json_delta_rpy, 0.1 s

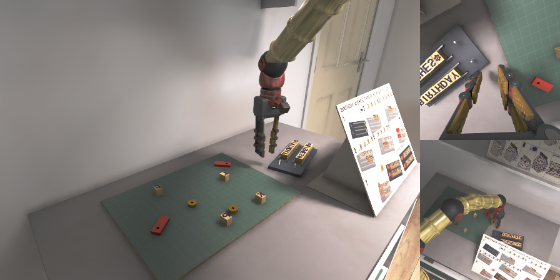R 656 -368 73, -1 -1 -100, 50 87 -1, 34. Base. Camera 307 345 445, 59 -70 -40, -77 -64 -1

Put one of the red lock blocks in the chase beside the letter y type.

{"arm": {"position": {"x": 14.6, "y": 13.1, "z": 0.1}, "rotation": {"roll": -0.1, "pitch": -0.1, "yaw": 8.9}}}
